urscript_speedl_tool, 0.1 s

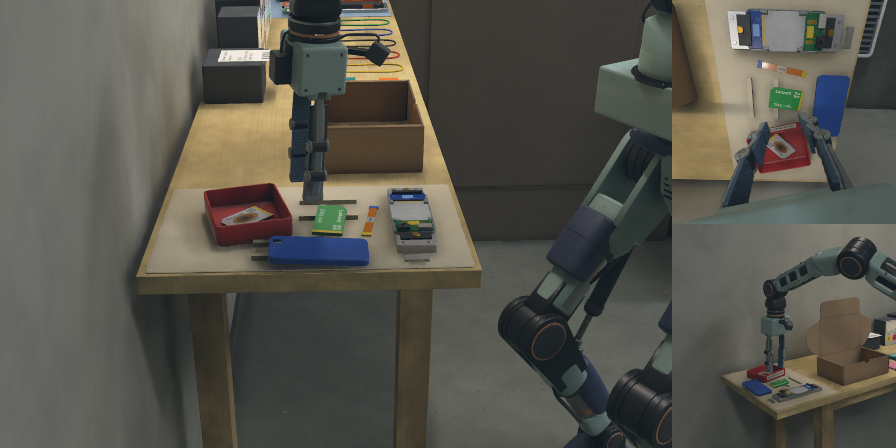R -43 452 1059, -7 100 0, 31 2 -95, 52. Camera 524, 0 44 90, 100 1 0

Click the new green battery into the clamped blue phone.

speedl(in_tool([0.049, 0.023, 0.015, 0.04, 0.25, -1.61]), a=5)
rq_move(159)
